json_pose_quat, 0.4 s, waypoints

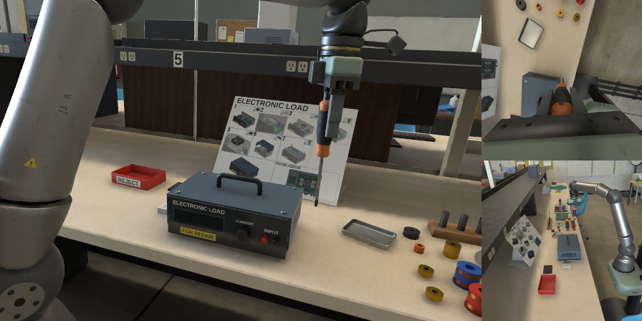R 386 -348 281, 0 0 -100, -96 -27 0, 32. Base. Camera -194 -362 388, 91 28 -30, 31 -95 6
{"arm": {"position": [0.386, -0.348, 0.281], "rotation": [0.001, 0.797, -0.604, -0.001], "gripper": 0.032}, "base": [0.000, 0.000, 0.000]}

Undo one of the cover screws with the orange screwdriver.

{"arm": {"position": [0.389, -0.327, 0.284], "rotation": [0.001, 0.485, -0.875, -0.002], "gripper": 0.022}}
